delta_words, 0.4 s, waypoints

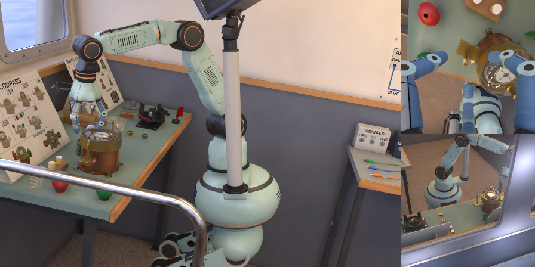R -305 518 1459, 1 100 2, 29 -3 96, 67, tips 0 -42 146, 36 21 147, -36 21 147. Base. Camera 705, 5 32 95, 99 -14 0

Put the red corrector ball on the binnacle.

R left 37 down 113 near 107 tipnear 1 cw 4t500500501i500500500m500500500
